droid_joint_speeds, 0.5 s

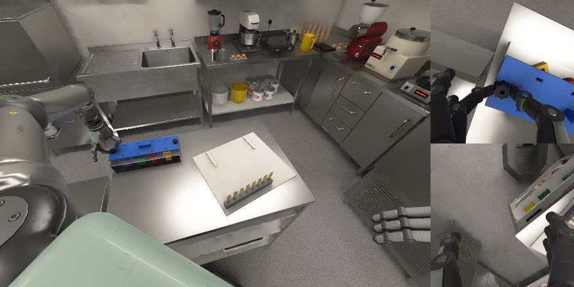R joints -17 129 29 136 -65 29 68, 377 -303 367, 0 0 -100, 0 100 0, 126, tips 0 -75 145, 23 74 147, 0 74 147, -23 74 147. L joints 83 72 -114 46 -67 19 -145, 405 736 107, -2 -1 -100, 84 -55 -1, 20, tips 0 20 144, 23 -78 145, 0 -18 146, -23 -78 145. Torso joints 928. Base. Head 25 47. Camera 126 36 754, 61 29 -74, 43 -90 0

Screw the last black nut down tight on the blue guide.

[0.00, 0.00, 0.00, 0.00, 0.00, 0.00, 0.00, 0.00, 0.000, 0.000, 0.000, 0.000, 0.000, 0.000, 0.000, 0.000, 0.000, 0.000, 0.000, 0.000, 0.04, 0.00, -0.09, 0.02, 0.04, 0.02, -0.49, 0.96, 0.000, 0.001, -0.001, 0.000, 0.002, 0.002, 0.000, 0.000, 0.000, 0.000, 0.002, 0.000, 0.000, 0.000, 0.000, 0.000, 0.00, 0.00]
